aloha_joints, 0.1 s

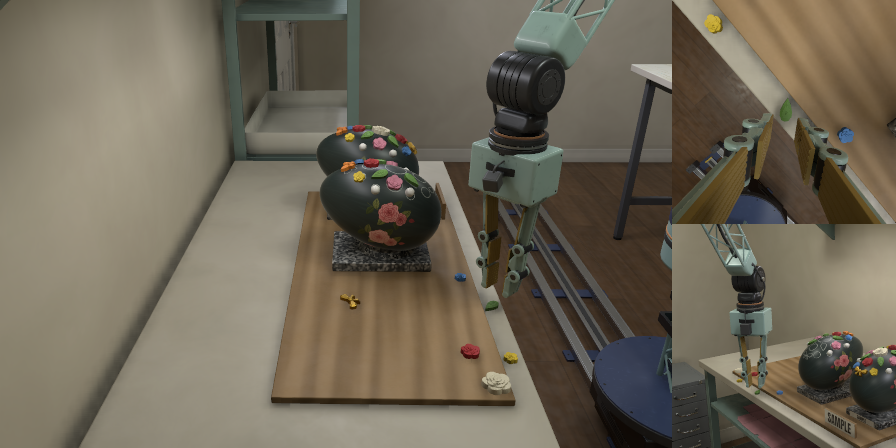R joints -36 48 92 0 41 -7, 714 505 915, 0 0 -100, 68 -73 0, 30. Torso joints 149. Base. Camera 966 1412 1446, 3 -90 -43, -100 -3 -1
[-0.635, 0.834, 1.600, 0.002, 0.711, -0.114, 0.17, 0.149, 0.000, 0.000, 0.000]

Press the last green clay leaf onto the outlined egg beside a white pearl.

[-0.635, 0.852, 1.606, 0.001, 0.686, -0.113, 0.15, 0.149, 0.000, 0.000, 0.000]
